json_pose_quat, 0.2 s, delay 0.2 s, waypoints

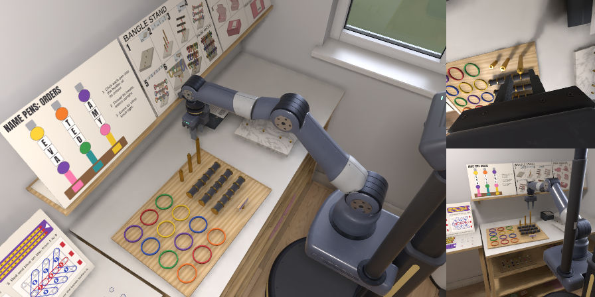R 690 43 993, 1 1 -100, 0 -100 -1, 36. Base. Camera 90 815 2078, 34 -54 -77, -85 -53 0
{"arm": {"position": [0.690, 0.043, 0.993], "rotation": [0.003, -1.000, 0.001, -0.004], "gripper": 0.036}, "base": [0.000, 0.000, 0.000]}

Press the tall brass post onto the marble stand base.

{"arm": {"position": [0.690, 0.043, 0.958], "rotation": [0.000, -1.000, 0.000, 0.000]}}
